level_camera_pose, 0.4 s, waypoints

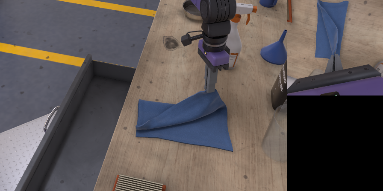R 244 695 694, 10 98 -14, -25 16 95, 4. Camera 972, 4 73 68, 100 -6 0
R561674424510598486475516595004

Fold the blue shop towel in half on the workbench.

R567674404522595478455530584000
